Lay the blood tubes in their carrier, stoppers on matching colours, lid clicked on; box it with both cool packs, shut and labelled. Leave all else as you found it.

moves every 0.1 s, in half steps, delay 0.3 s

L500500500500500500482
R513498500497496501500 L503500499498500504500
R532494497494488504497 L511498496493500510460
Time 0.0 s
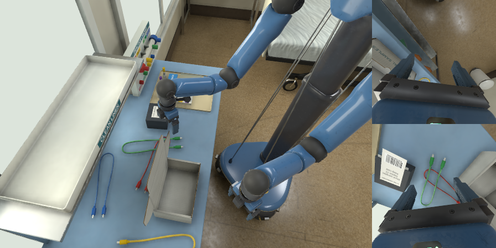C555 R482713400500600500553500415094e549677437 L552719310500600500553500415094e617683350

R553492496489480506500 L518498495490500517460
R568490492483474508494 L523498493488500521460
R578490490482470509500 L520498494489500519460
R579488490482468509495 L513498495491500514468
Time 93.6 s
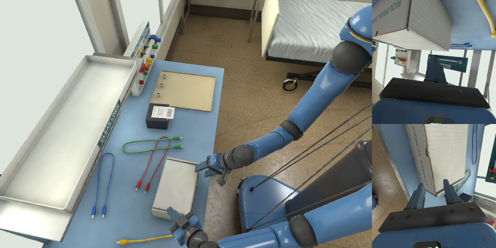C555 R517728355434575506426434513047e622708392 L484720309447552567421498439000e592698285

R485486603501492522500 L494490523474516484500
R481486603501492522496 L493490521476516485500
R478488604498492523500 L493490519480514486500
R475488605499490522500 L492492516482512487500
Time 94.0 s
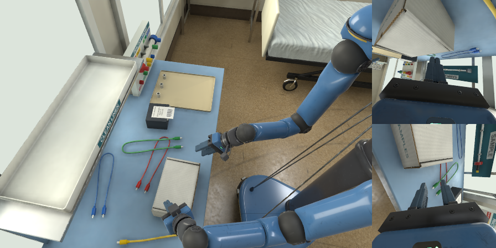C555 R515726378422563501438422508035e636709400 L482718314463570561413497450000e580691287

R474488603501490522500 L496496509486508491500
R471486601501492522500 L497496505493506497500
R467488599500492520500
R464488598500492520500 L500500500498500499500
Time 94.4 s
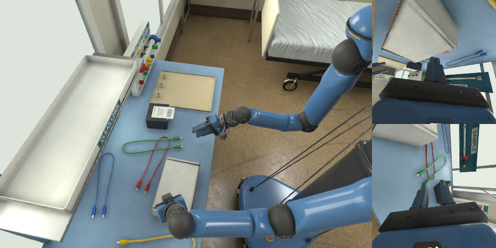C555 R510723401413549494451413505031e639709400 L480717318476581553409500459000e572684290

R457486597499492522500
R456486594500492520500
R461488585501494518500
R468490573500496515500
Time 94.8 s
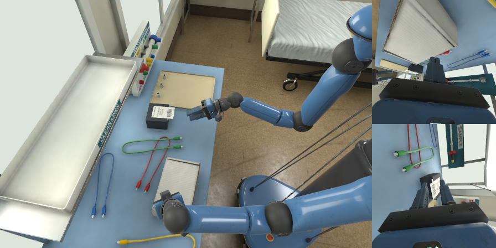C555 R502720423407534488465406503031e629709403 L480716318478583551408500461000e571683290

R478492552499496511500
R487494529501498507500
R494496513
hold
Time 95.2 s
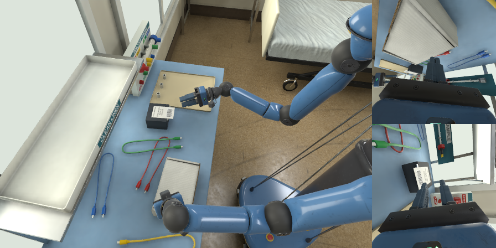C555 R494718441404522484477403503031e618707411 L480717318478583551408500461000e571683290

hold
hold
R500500500
R501502498
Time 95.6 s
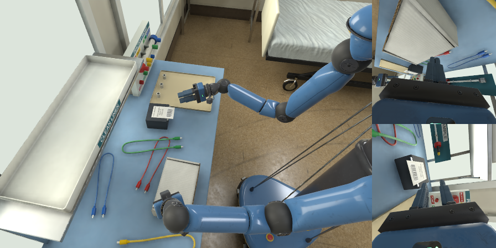C555 R492717444404520483479402502031e617706412 L480716318478583551408500461000e571683290

R503516493
R505534485
R506552477
R506562472
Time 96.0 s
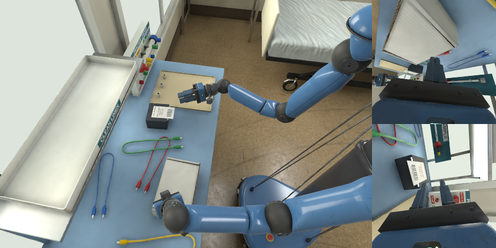C555 R492719443404520483479402502031e618706411 L480717318478583551408500461000e571683290

R499554473
R489540477
R474524484
R465512490
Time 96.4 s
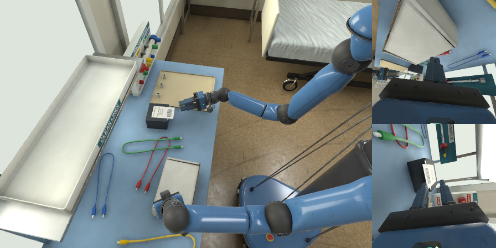C555 R493732437403520483479402502031e619707409 L480716318478583551408500461000e571683290

R465506495
R469504495
R480502495
R490500498
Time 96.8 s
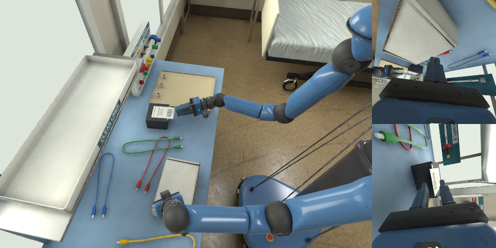C555 R486735435403520483479402502031e614705411 L480717318478583551408500461000e571683290

R496498500
hold
hold
R500500500500500500470
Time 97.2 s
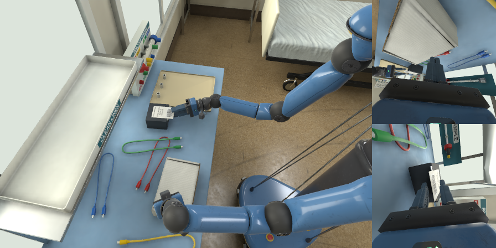C555 R483735434404520483479402502031e611705412 L480717318478583551408500461000e571683290

hold
hold
hold
hold
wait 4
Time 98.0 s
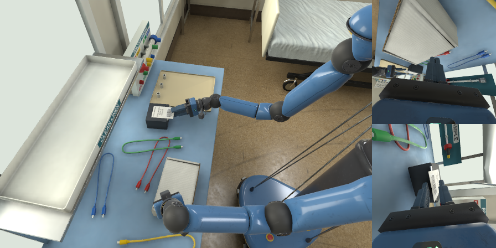C555 R483735434404520483479402502012e611705412 L480716318478583551408500461000e571683290

hold
R500492500
R497480501
R493462501
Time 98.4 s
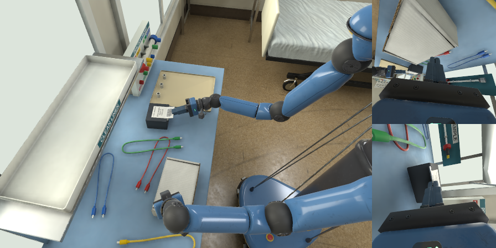C555 R483734434403519483480402502000e611705412 L480716318478583551408500461000e571683290

R490450498
R496446480
R503448460
R515452434
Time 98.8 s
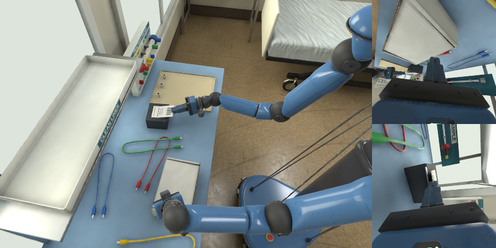C555 R482728435403520483479402502000e611705412 L480717318478583551408500461000e571683290

R527458413
R529466403500502500500
R526476402
R522488400499502502500
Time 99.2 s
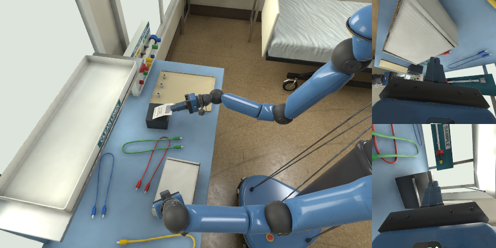C555 R485717421404521483479402502000e618707406 L480717318478583551408500461000e571683290

R519498397499504502500
R517500396500504500500
R517500396500504500500
R520502395498504499500
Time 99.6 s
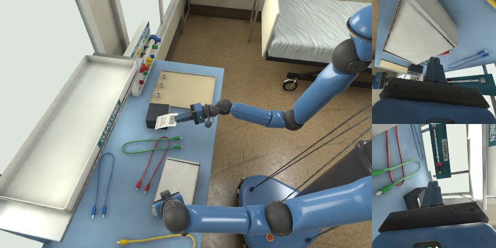C555 R489714402403520485479402502000e626708401 L480716318478583551408500461000e571683290

R519500397498504499500
R517500396500504500500
R517500396500504500500
R517500397500504500500
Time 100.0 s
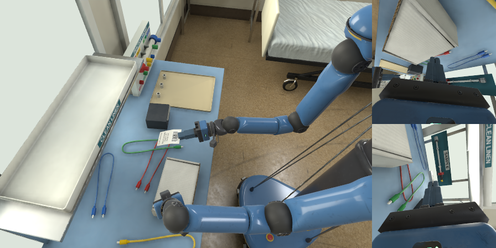C555 R494714375403521489479402503000e629709399 L480716318478583551408500461000e571683290

R517500397500504500500
R518502398500504500500
R518504405500504500500
R515510421498504499500
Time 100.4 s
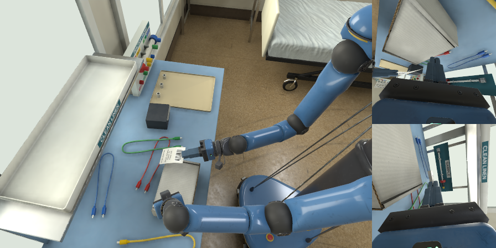C555 R497714355403521492479402503000e626708395 L480717318478583551408500461000e571683290

R512518441
R510530465500500500500
R508538484
R504538495
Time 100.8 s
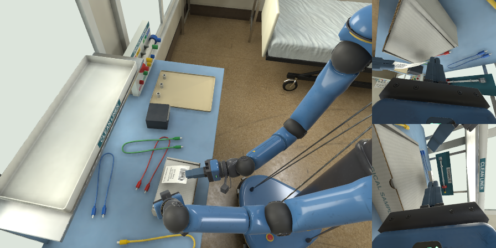C555 R501716335402521495479402505000e621707388 L480717318478583551408500461000e571683290

R503532499
R502524501
R502514501
R502506501
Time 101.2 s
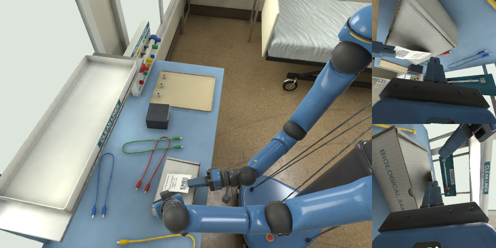C555 R502723333402521495479402505000e621707387 L480716318478583551408500461000e571683290

hold
hold
L501506516
L504514535
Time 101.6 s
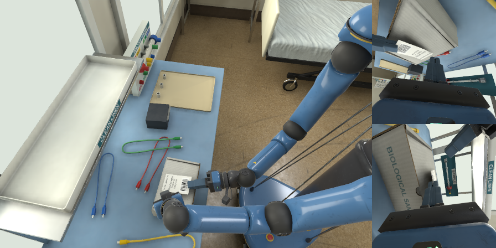C555 R503726333402521495479402505000e621707387 L480717318478583551408500461000e571683290

L505524555
L505530566
L507532571500502500500
L506532567
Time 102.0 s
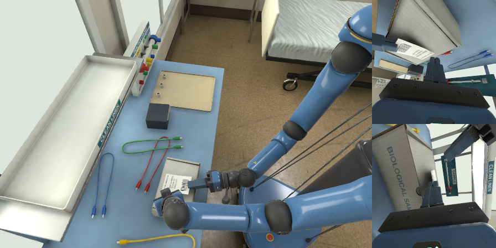C555 R503726333402521495479402505000e621707387 L480719323478583551408500461000e572684293

L504532548
L502532525
L500524509
R501500498500500500517 L499516502
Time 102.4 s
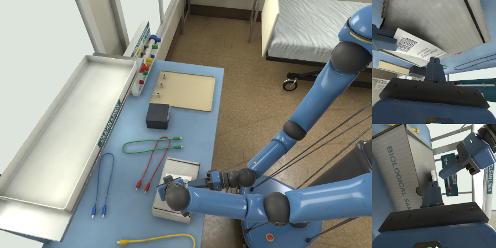C555 R503726333402521495479402505000e621707387 L481726338479583551408500462000e573685299

hold
hold
hold
L501516503
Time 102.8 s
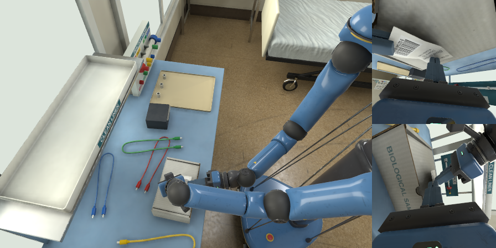C555 R503726333402521495479402505000e620706387 L482729340478583552408499462000e573685300

hold
hold
hold
hold
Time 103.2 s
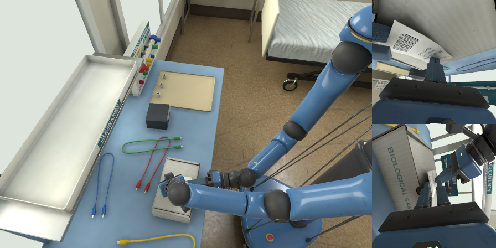C555 R503726332402521495479402505017e621707387 L482729340478583552408499462000e573685300

hold
R492502503
hold
hold
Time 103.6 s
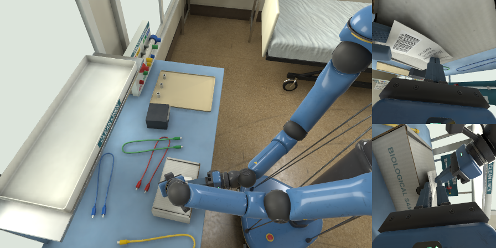C555 R503726332402521495479402505017e621707387 L482729340478583551408499462000e573685300

hold
R508496502 L501506503
R520490505 L504496502
R533482515 L521488497
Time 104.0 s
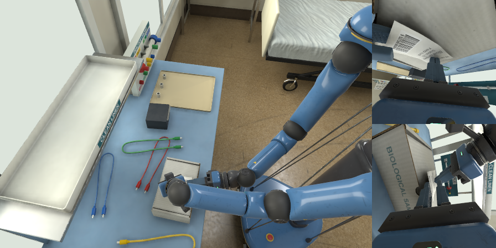C555 R502726333402521495479402505017e620707387 L482729340478583551408499462000e573685300

R542476528500500500503 L539484492
R552470549 L546498491
R554468565499500502540 L539512492
R545472565500500500540 L522520495
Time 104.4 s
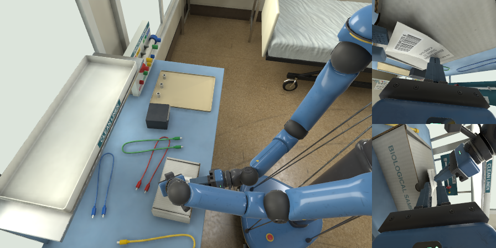C555 R507724335402521495479402505017e626708392 L484728339479583551408500462000e577688299

R535478554500500500536 L505520498
R521486536 L498514499
R510494520
R503498508 L498504499
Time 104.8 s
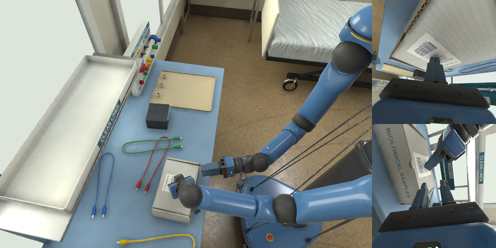C555 R518717348402521494479402505046e639709402 L491729338478583551408499462000e582692298

L503494499
L520486496
R500498500 L537484491
L544500490
